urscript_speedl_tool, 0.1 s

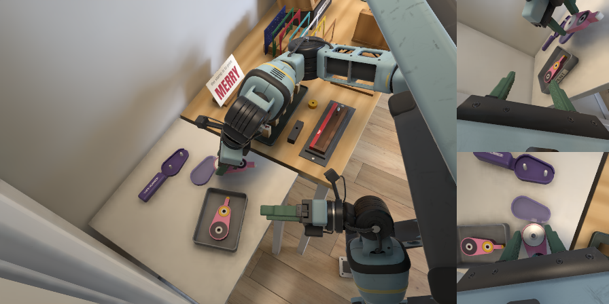R -92 719 419, -37 93 2, 6 0 100, 48. L 24 663 251, -98 15 14, 18 96 22, 70. Base. Camera 774, -8 84 53, 99 10 0

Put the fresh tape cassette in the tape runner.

speedl(in_tool([0.143, 0.039, 0.057, 0.37, -0.04, -1.03]), a=5) # right
rq_move(158) # right
speedl(in_tool([0.000, 0.000, 0.000, 0.00, 0.00, 0.00]), a=5) # left
rq_move(92) # left
set_base([0.000, 0.000, 0.00])
